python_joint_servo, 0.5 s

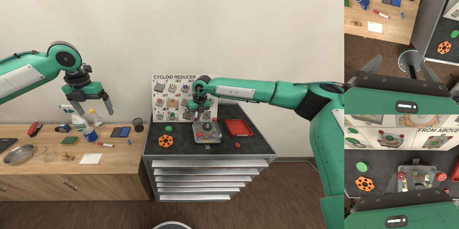R joints 99 33 -101 93 -82 83 -132, 624 -140 90, -1 1 -100, 18 -98 -1, 23. L joints 102 59 -80 112 104 -106 55, 510 306 237, 0 0 -100, 0 -100 0, 110. Torso joints 691. Base. Camera 141 1 531, 76 -1 -65, -1 -100 0
right.servo_j([1.730, 0.568, -1.769, 1.621, -1.434, 1.444, -2.296])
right.gripper.move(0.023)
left.servo_j([1.783, 1.035, -1.404, 1.951, 1.808, -1.850, 0.959])
left.gripper.move(0.110)
torso.move(0.691)
base.move(0.000, 0.000, 0.000)

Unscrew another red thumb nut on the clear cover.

right.servo_j([1.730, 0.572, -1.766, 1.622, -1.441, 1.445, -2.694])
right.gripper.move(0.038)
